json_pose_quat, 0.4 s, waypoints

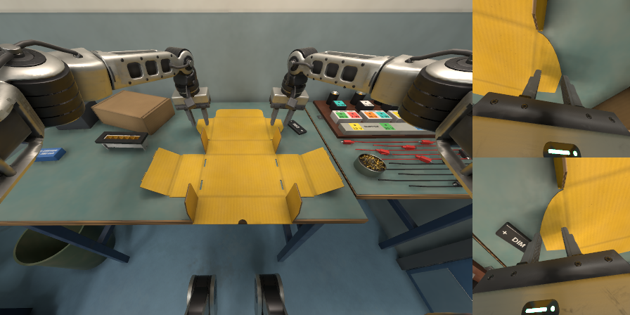R 616 -170 34, 11 8 -99, 1 100 8, 40. L 620 126 35, 11 -9 -99, 2 100 -8, 40. Base. Head -1 47. Camera 119 -1 374, 68 -1 -73, -2 -100 0
{"right": {"position": [0.616, -0.170, 0.034], "rotation": [0.055, 0.009, 0.998, 0.040], "gripper": 0.040}, "left": {"position": [0.620, 0.126, 0.035], "rotation": [0.054, 0.005, 0.998, -0.043], "gripper": 0.040}, "base": [0.000, 0.000, 0.000], "head": [-0.015, 0.820]}

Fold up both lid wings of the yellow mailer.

{"right": {"position": [0.616, -0.175, 0.014], "rotation": [0.054, 0.009, 0.998, 0.042]}, "left": {"position": [0.620, 0.127, 0.015], "rotation": [0.053, 0.005, 0.998, -0.045]}, "base": [0.000, 0.000, 0.001]}
